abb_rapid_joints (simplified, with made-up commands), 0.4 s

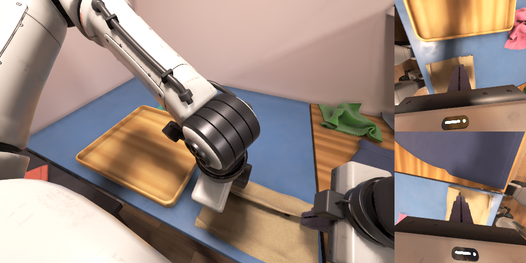R joints 108 33 -98 133 83 -82 4, 369 -84 41, 32 4 -95, -94 -12 -32, 2. L joints 125 27 -111 137 90 -72 24, 343 101 41, 32 4 -95, 94 12 32, 2. Torso joints 203. Base. Head 32 42. Camera 141 44 398, 63 39 -67, 53 -85 0
T_ROB_R: MoveAbsJ [108.2,32.5,-98.3,132.9,83.4,-81.7,4.1], v10, fine, tool0;
T_ROB_R: g_MoveTo 2.1;
T_ROB_L: MoveAbsJ [124.6,27.2,-111.5,136.9,90.3,-72.4,23.6], v10, fine, tool0;
T_ROB_L: g_MoveTo 1.9;
Set_torso [202.6];
Set_base [0.0,0.0,0.0];
Set_head [32.0,42.0];

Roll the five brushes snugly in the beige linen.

T_ROB_R: MoveAbsJ [106.9,31.6,-100.4,135.6,77.4,-81.5,8.4], v40, fine, tool0;
T_ROB_R: g_MoveTo 3.1;
T_ROB_L: MoveAbsJ [123.2,25.0,-113.6,139.1,84.1,-72.2,29.2], v40, fine, tool0;
T_ROB_L: g_MoveTo 3.0;
Set_head [32.1,42.0];
